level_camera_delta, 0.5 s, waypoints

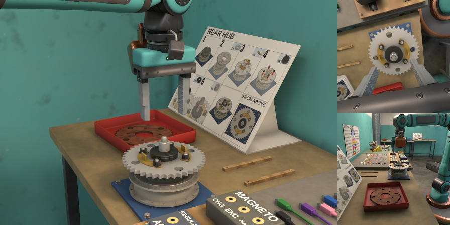R -8 256 769, 0 100 0, -89 0 -46, 71. Base. Camera 438, 0 32 95, 100 0 0

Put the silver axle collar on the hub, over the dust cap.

R500452500500500500499 B500500500
